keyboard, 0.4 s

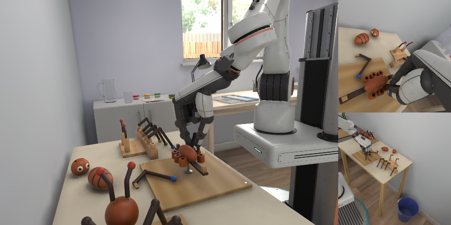R 56 195 536, -2 100 2, -82 -2 57, 0, tips 22 54 176, 24 79 178, 9 64 89, -14 61 80, -31 59 73. Base. Camera 992, -1 21 98, 100 5 0

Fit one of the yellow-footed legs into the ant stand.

> f2 thumb -2 -11 4 index -2 10 4
